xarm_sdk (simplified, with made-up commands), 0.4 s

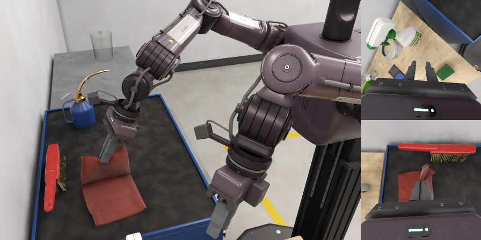R 690 5 119, 50 8 -86, 13 -99 -2, 3. L 519 347 192, 33 8 -94, -77 -55 -32, 25. Camera 687 683 648, -24 -81 -54, -96 29 -1
right.set_servo_cartesian([689.9, 5.1, 119.2, -178.7, -30.2, 6.8])
right.set_gripper_position(24)
left.set_servo_cartesian([518.6, 346.6, 191.9, -161.3, -6.9, -56.6])
left.set_gripper_position(193)

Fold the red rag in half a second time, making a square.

right.set_servo_cartesian([680.7, 55.8, 79.8, -180.1, -32.5, 7.1])
right.set_gripper_position(0)
left.set_servo_cartesian([518.8, 346.8, 191.7, -161.3, -6.9, -56.6])
